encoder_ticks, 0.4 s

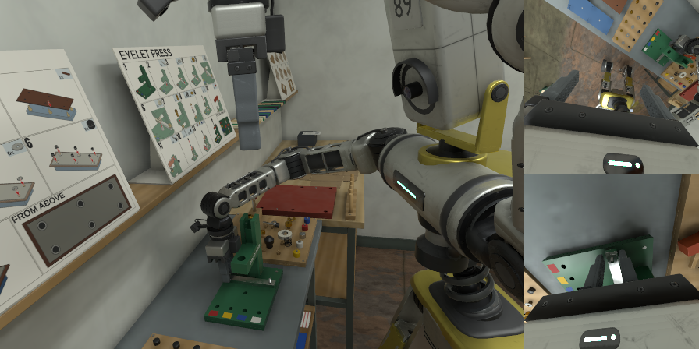R joints 68 44 -79 88 77 -86 61, 478 -231 860, -4 1 -100, -30 -95 0, 27. L joints 161 18 -131 70 -27 109 -143, 376 147 1347, 0 0 -100, 0 -100 0, 110. Torso joints 425. Base. Camera 369 530 1429, -1 -94 -35, -100 4 -8
2825,2549,1150,3049,2920,1066,2738,27,3880,2252,558,2839,1736,3284,417,110,425,0,0,2048

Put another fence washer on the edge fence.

2861,2512,1145,3038,2937,1040,2763,27,3879,2253,557,2841,1735,3282,417,110,426,0,0,2048
